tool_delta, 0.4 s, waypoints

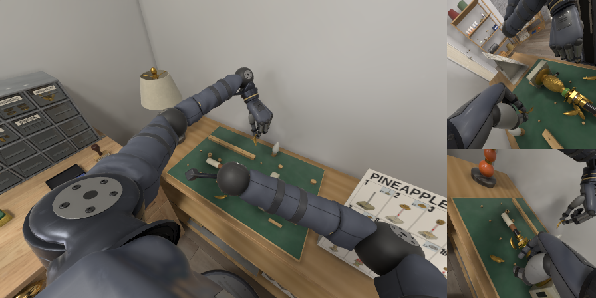R 17 485 298, 0 100 -2, 11 2 99, 8, tips 15 30 125, 15 64 125, 7 43 74, -10 40 66, -22 39 59. L 136 417 497, 6 100 -2, -60 5 80, 0, tips 14 -39 125, 16 -55 126, 7 -43 71, -10 -40 64, -21 -40 58. Base. Camera 612, 0 71 70, 100 0 0

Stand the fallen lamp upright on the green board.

R490508501497500504515t500489500i500511500m500500500r500500500l500500499 L500499500t500496498i500503499m500500500r500500500l500500500 B500500500
